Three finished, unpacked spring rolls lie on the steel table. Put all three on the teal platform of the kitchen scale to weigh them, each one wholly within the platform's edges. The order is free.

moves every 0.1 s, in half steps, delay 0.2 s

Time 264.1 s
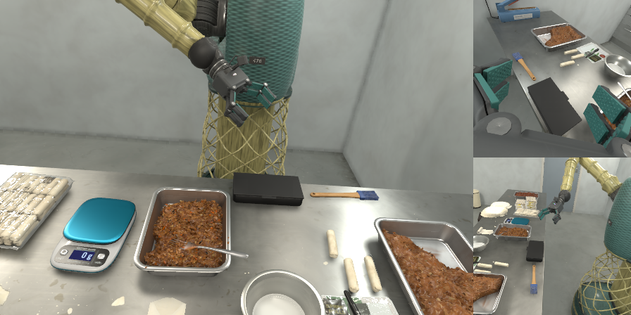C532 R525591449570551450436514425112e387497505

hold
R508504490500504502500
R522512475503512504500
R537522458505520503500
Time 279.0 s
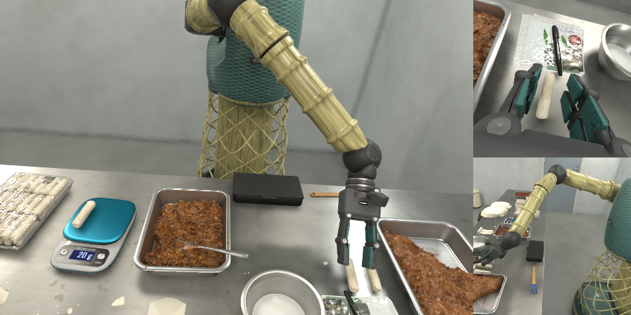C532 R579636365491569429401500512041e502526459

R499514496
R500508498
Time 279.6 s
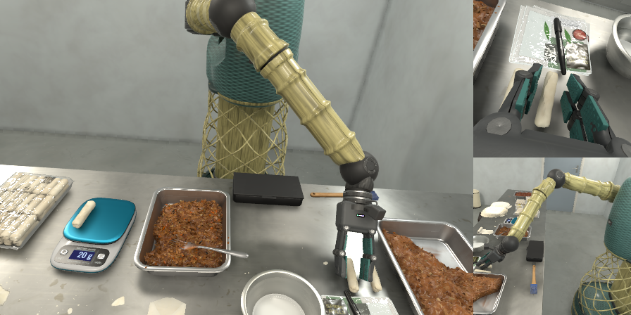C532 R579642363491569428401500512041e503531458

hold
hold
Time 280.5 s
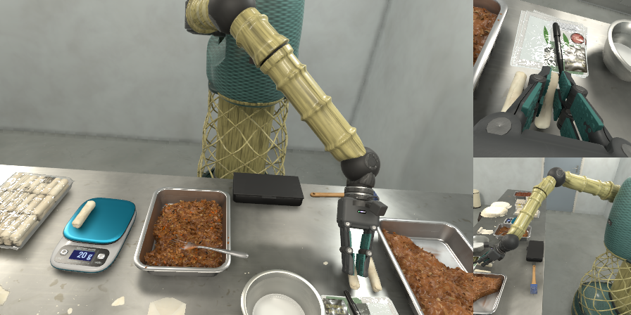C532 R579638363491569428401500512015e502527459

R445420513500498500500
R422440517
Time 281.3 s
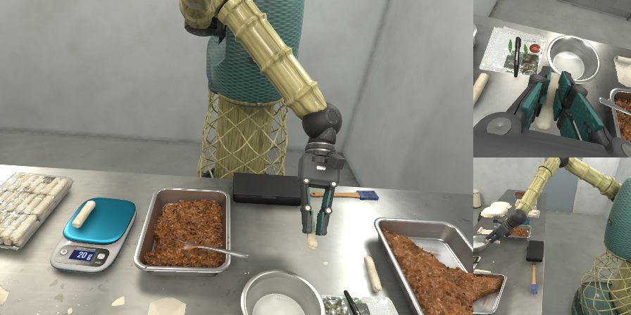C532 R550616369492569428401500511015e475502464

R396500520
R396502520502500502500
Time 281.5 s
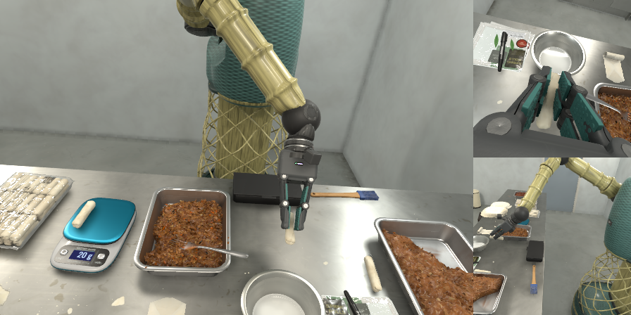C532 R538616372493569428401500510015e466499465

R396502522
R396500522
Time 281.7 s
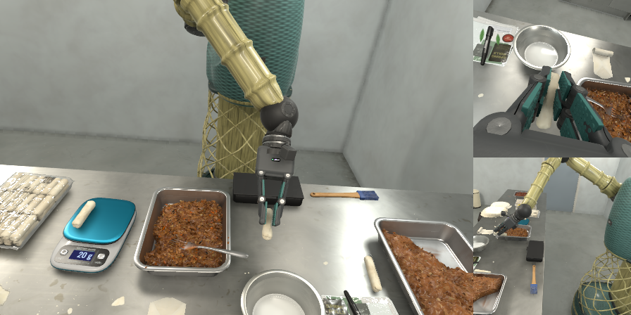C532 R527616374493569428401500510015e456497467

R396500522e419488532
R396500522502498500500e419488536
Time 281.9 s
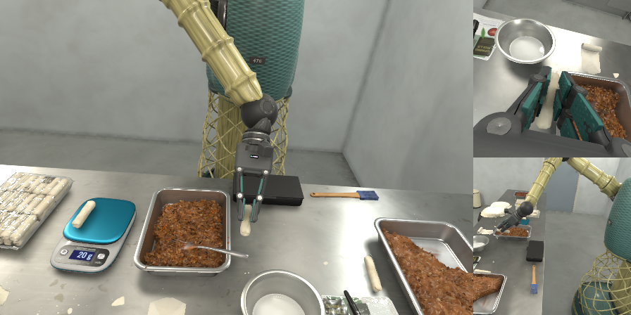C532 R515616376493570429400500510015e446496470

R398500522e418492538
R396500522e418496538
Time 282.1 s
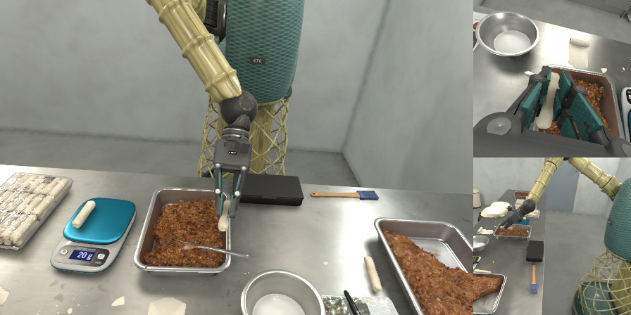C532 R503617379493570429400500510015e437495473

R396500522e419498542
R396500520e421500546
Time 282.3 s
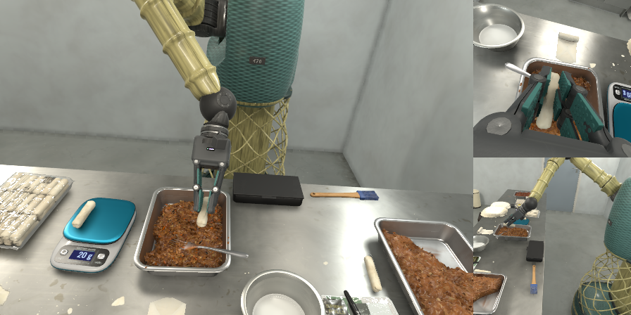C532 R492617381494570429400500509015e427494478

R396502522e424500547
R398500522500498502500e426500551
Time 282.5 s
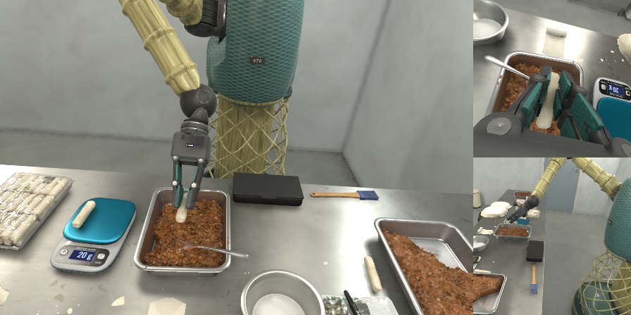C532 R480617383494570429400500509015e418493482

R398502522e427504553
R398506522500500500500e427508555
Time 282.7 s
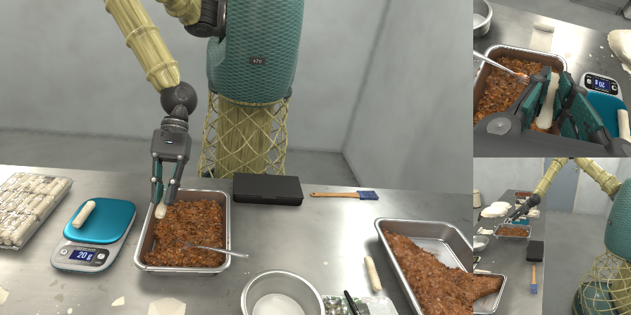C532 R469617386494570429400501509015e409494488

R398510522e433512552
R406520520
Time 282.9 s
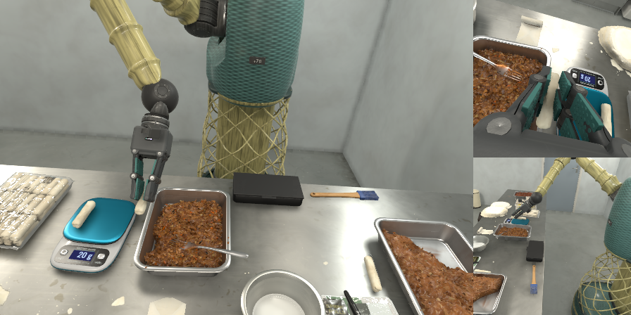C532 R457617388495570429400500507015e401494493

R420528518
R440530514
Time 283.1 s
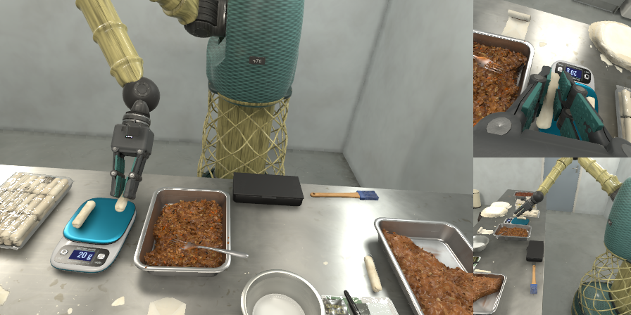C532 R446618390495570429400500508015e393496499

R459526508
R478516504
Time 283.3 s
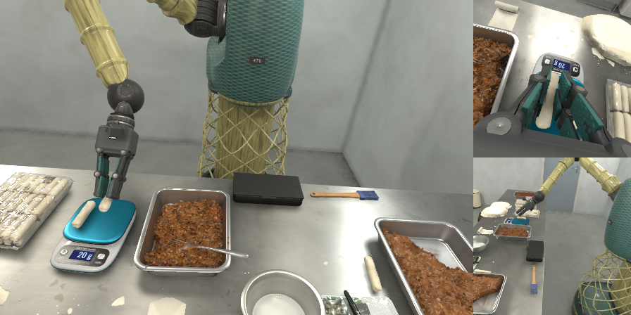C532 R437621392495571429400500508015e387499503

hold
hold
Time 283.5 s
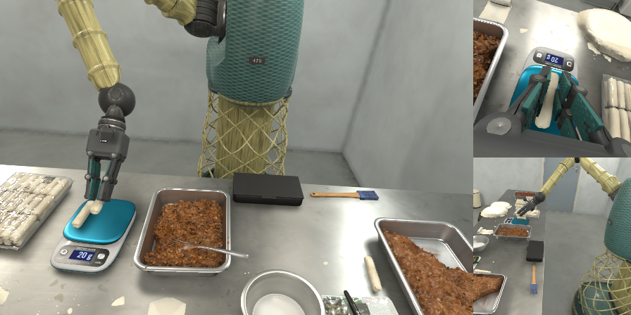C532 R432624393495571429400501507015e383502505

hold
hold
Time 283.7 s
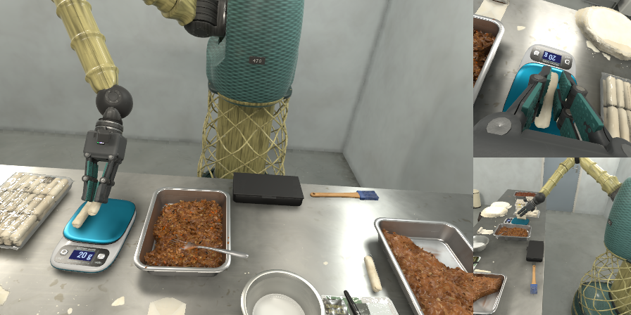C532 R431625393495571429400500508015e382503506

hold
R502498502
hold
R502498500
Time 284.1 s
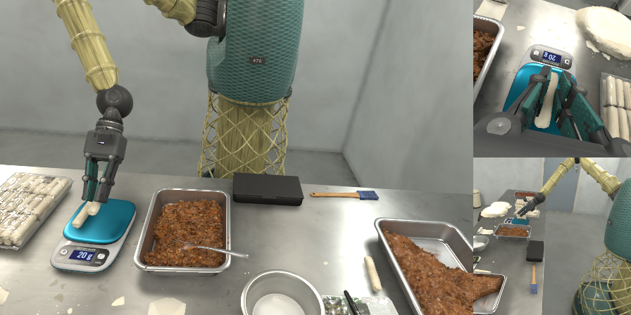C532 R431625393495571429400500508015e383502506

hold
hold
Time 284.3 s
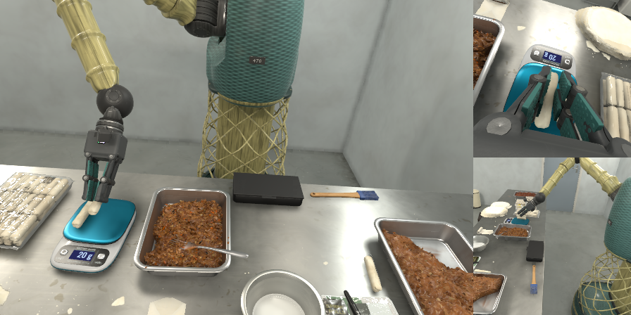C532 R431625394495571429400500508015e383502506

R502512498
R501526496
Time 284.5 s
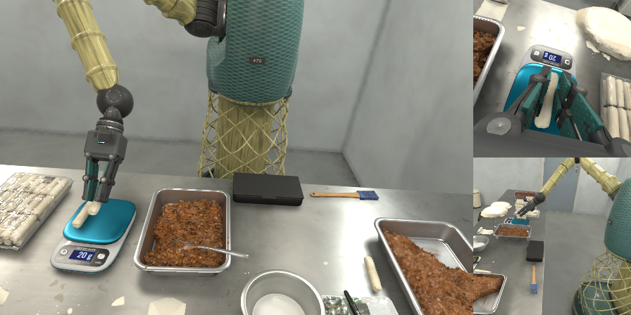C532 R431625393495571429400500508015e383502506

R501534494
R501532494
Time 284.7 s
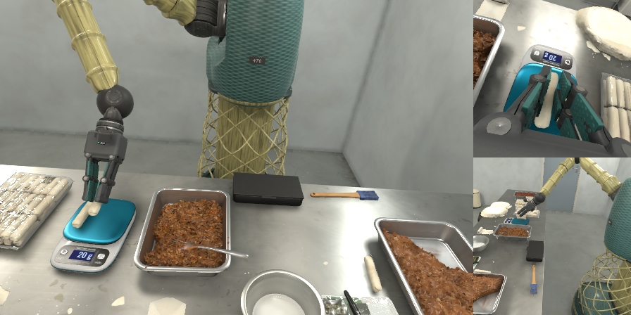C532 R431626393495571429400500508015e383503505

R501526496
R502520498
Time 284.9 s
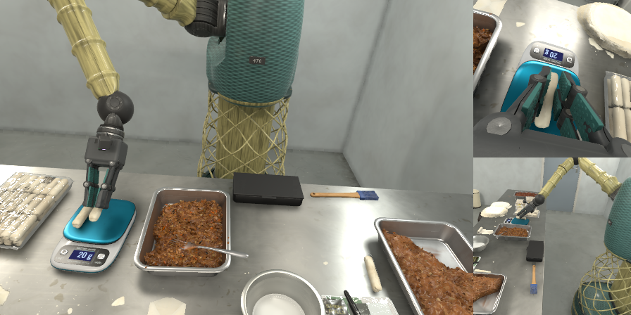C532 R431630392495571429400500508015e382506503

R502512498
R500506498500498500510
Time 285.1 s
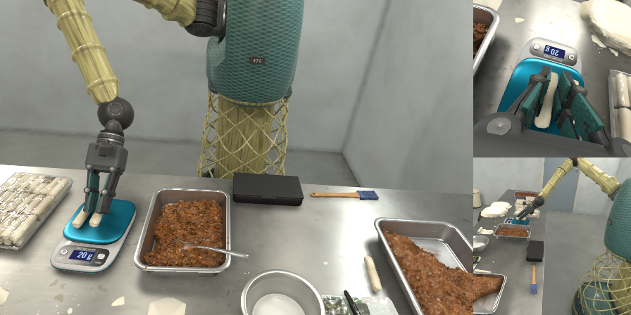C532 R431633392495571429400500508015e382509502

hold
hold
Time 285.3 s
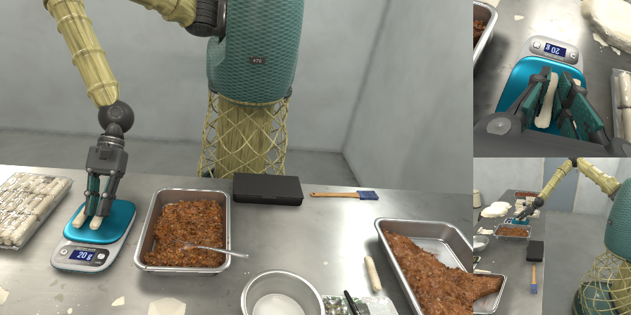C532 R431635391495571429400500508015e382511501

hold
R502500502
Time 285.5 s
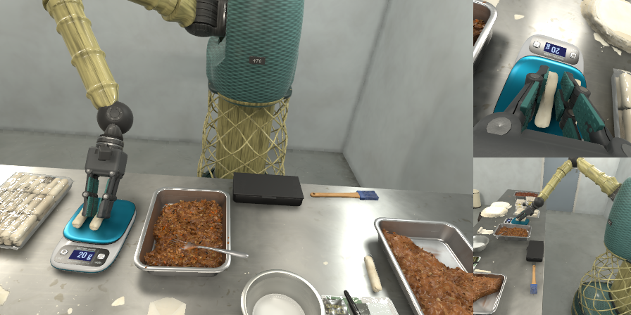C532 R431635391495571429400500507025e382511501

hold
hold
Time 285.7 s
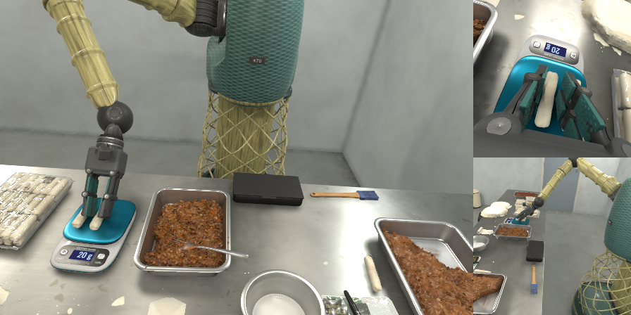C532 R431635391495571429400500507025e382511501

R502498500
hold
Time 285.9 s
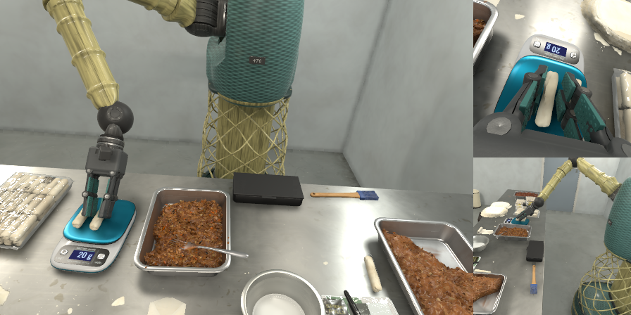C532 R431635391495571429400500507025e382511501

R502494500
R502476502
R509454504e514458510
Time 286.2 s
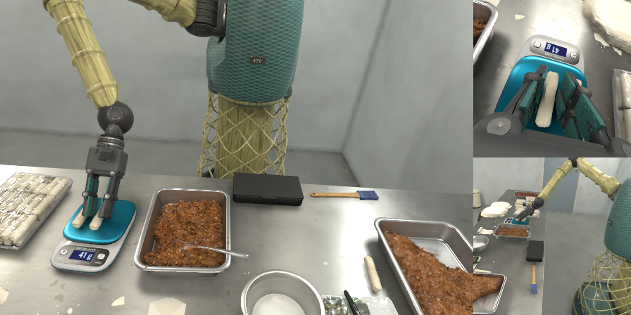C532 R431635391495571429400500507025e382511501

R522432506
R538422505
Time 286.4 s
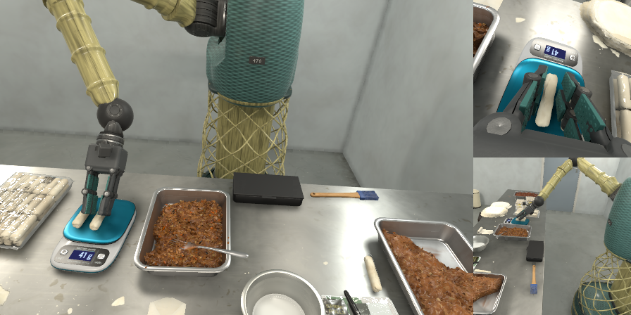C532 R432632391495571429400500507025e382509502

R567438497
R590462489500498498503
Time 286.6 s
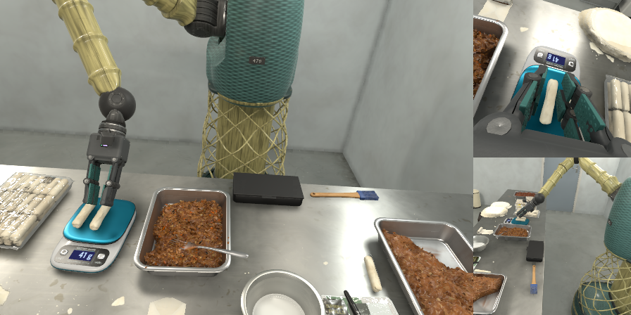C532 R434624392495570429400500507025e384503504

R605484484499498496500
R609494483499498496504e563490447
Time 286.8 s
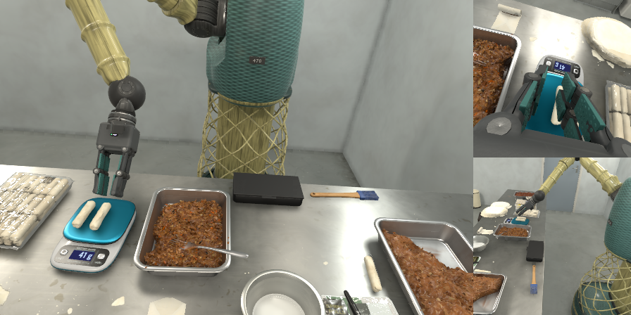C532 R443618392496570429400501507025e388497503

R609498483e569494444
R609500483500498498500e565500449
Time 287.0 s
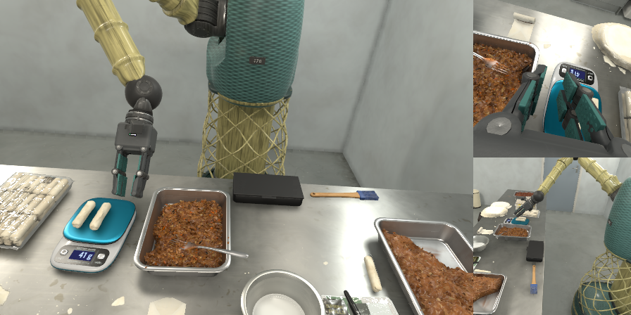C532 R454617390497570429400502506030e394496498

R609500485499498496500e566502451
R609500483499498496503
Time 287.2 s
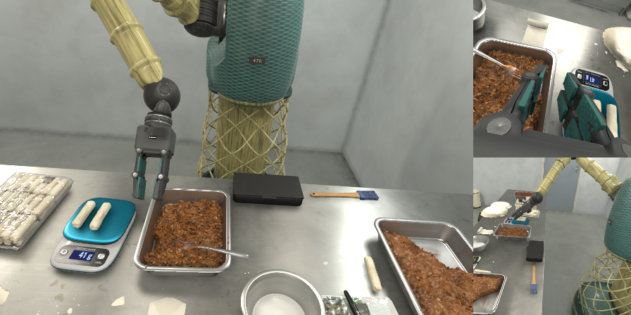C532 R466616388498570429400503505030e402494492

R609500483499496496500
R609500483
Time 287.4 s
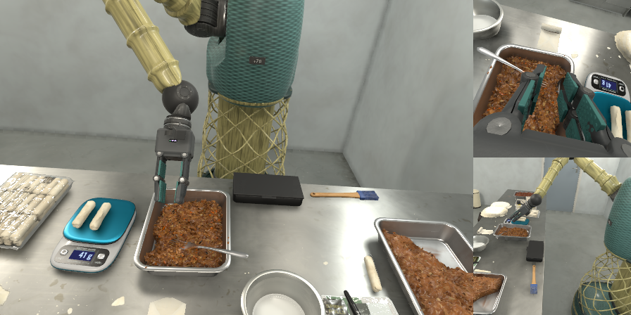C532 R478617386499570429400504505032e409495487

R607500483499498496500
R609498483499498496500e576508461
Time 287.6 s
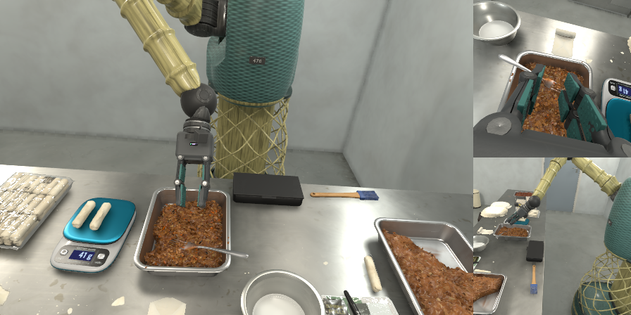C532 R490617385501570429400505504033e417495482

R607500485499498496500e579506464
R609500485499498496500e579508466
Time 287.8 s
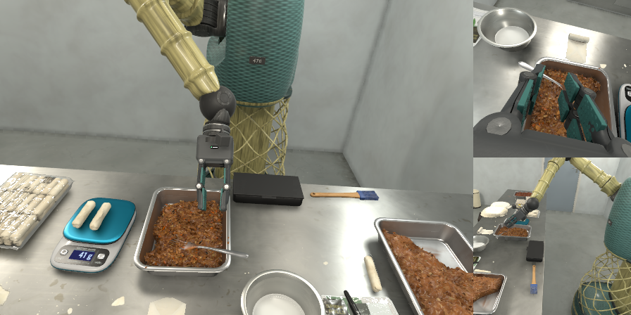C532 R502617383502570429400507503033e425496477

R607500483499496496500e577514469
R607500483
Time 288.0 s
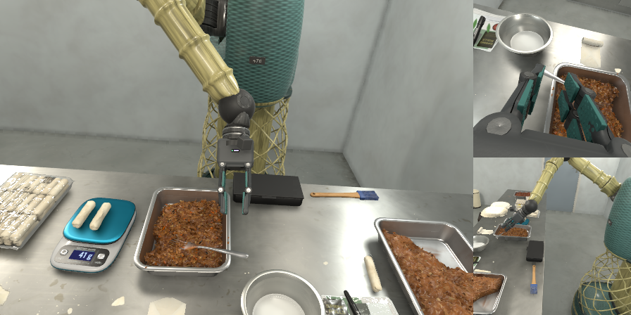C532 R514617381504570429400508503033e435497473

R607498483497498496500
R607498483497498496500
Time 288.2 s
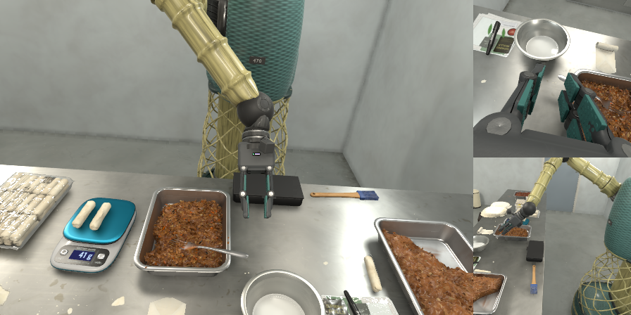C532 R526617379505570429400509501033e443498470

R607500483499498496500
R607500483499498496500e584518484
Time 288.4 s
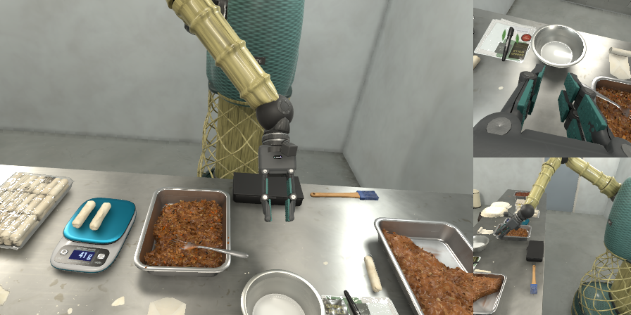C532 R538617377506569428401510501033e452500467

R607504485499496496500
R607504485
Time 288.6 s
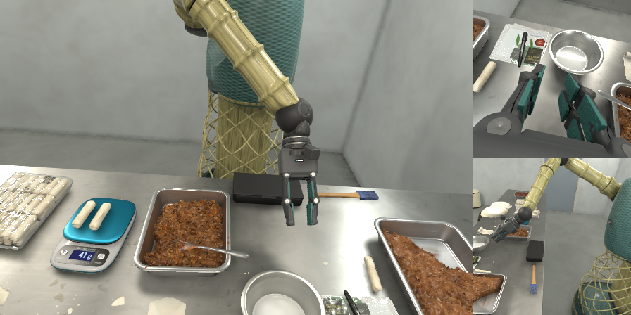C532 R550617375508569428401511500033e461502464

R605512484499498496500
R601526485
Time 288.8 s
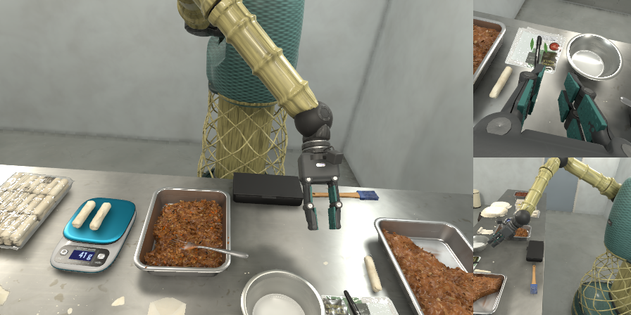C532 R562618374509569428401512499033e471504463

R591538486498498498500
R577546489
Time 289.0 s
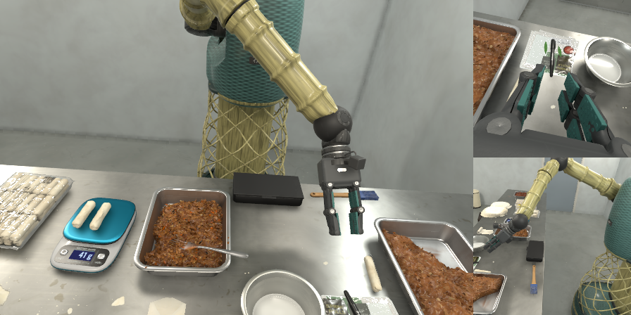C532 R573620372510569428401513499033e479508461

R555544491e554544494
R533536494
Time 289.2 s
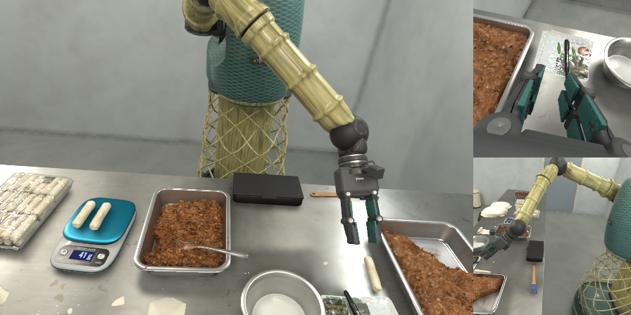C532 R583624371511569428401513498033e488514460

R516518497
R504506501
